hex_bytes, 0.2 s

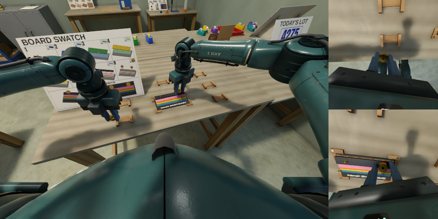R 78 385 428, 0 100 1, 81 0 59, 34. L -195 341 232, 0 100 -1, 100 0 2, 24. Base. Head 0 52. Camera 419, 0 78 62, 100 0 0

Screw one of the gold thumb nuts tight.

8008008008058017EEB20800800800800800800DD2800800800800800
